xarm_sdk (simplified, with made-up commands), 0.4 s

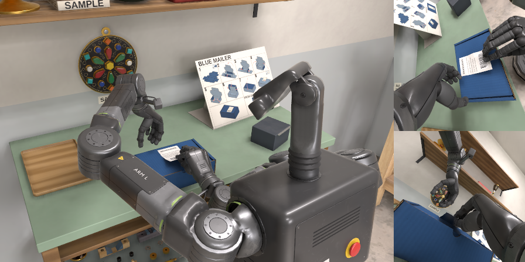R 512 33 902, 93 -2 -37, 37 1 93, 0, tips 15 39 125, 22 50 126, 5 50 124, -12 47 121, -27 49 109. L 605 102 932, -8 26 -96, -30 92 27, 50, tips 15 -14 124, 21 -80 125, 4 -79 126, -12 -80 121, -28 -82 110. Base. Camera -316 526 1569, 72 -48 -51, -54 -84 4
right.set_servo_cartesian([511.5, 32.5, 902.0, 111.9, 0.7, 89.0])
right.set_gripper_position(0)
right.move_thumb(15.4, 39.3, 124.6)
right.move_index(21.8, 49.9, 125.5)
right.move_middle(5.1, 50.2, 123.7)
right.move_ring(-11.8, 46.7, 120.6)
right.move_little(-27.4, 49.4, 109.5)
left.set_servo_cartesian([605.3, 101.8, 932.1, 164.4, 0.4, -161.9])
left.set_gripper_position(444)
left.move_thumb(14.8, -14.2, 124.3)
left.move_index(21.3, -79.6, 125.1)
left.move_middle(3.7, -79.2, 125.7)
left.move_ring(-12.1, -79.6, 121.4)
left.move_little(-27.7, -81.6, 109.6)
base.move(0.0, 0.0, 0.0)

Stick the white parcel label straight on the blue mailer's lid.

right.set_servo_cartesian([510.6, 33.1, 902.5, 111.9, 0.8, 89.3])
right.move_thumb(17.2, 52.7, 120.1)
right.move_index(20.8, 43.3, 123.6)
right.move_middle(5.1, 45.4, 121.0)
right.move_little(-27.3, 49.3, 109.5)
left.set_servo_cartesian([605.2, 56.4, 907.6, 164.5, 0.4, -161.9])
left.move_thumb(14.7, -13.8, 124.4)
left.move_index(21.3, -79.4, 125.6)
left.move_middle(3.7, -79.3, 125.7)
left.move_ring(-12.3, -80.1, 121.5)
left.move_little(-28.2, -81.0, 109.5)
base.move(0.0, -0.2, 0.0)
